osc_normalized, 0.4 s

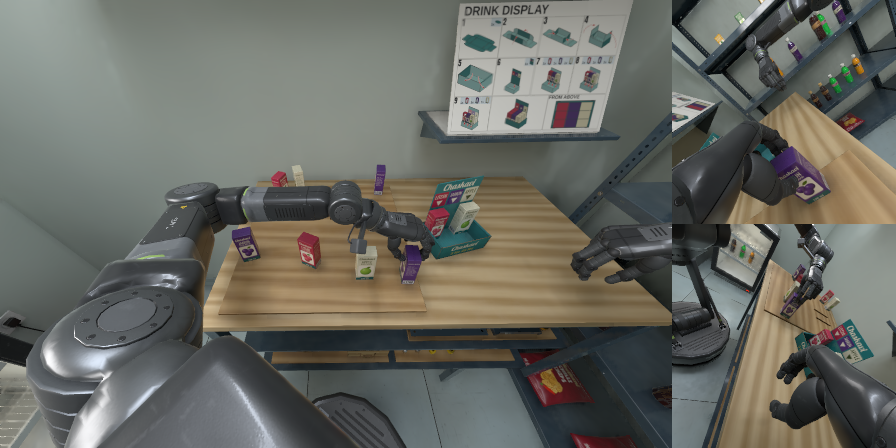R 587 -248 134, 0 -1 -100, -26 97 -1, 31, tips 15 24 124, 24 70 126, 7 70 126, -10 40 66, -22 39 60. L 451 90 103, 18 -29 -94, -48 81 -34, 29, tips 15 -23 124, 24 -67 125, 7 -68 125, -10 -40 63, -21 -40 56. Base. Head 35 43. Camera 76 47 543, 58 41 -70, 57 -82 -2

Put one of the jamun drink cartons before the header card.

[0.000, 0.000, 0.000, 0.000, 0.000, 0.000, 0.36, 0.000, 0.000, 0.000, 0.000, 0.000, 0.000, 0.000, 0.000, 0.000, 0.000, 0.000, 0.000, 0.000, 0.000, 0.000, -0.001, -0.009, -0.001, 0.000, 0.000, 0.000, 0.71, 0.000, 0.000, 0.000, 0.000, 0.000, 0.000, 0.000, 0.000, 0.000, 0.001, -0.005, -0.025, -0.004, -0.004, -0.016, 0.000, 0.000, 0.000, 0.000, 0.000]
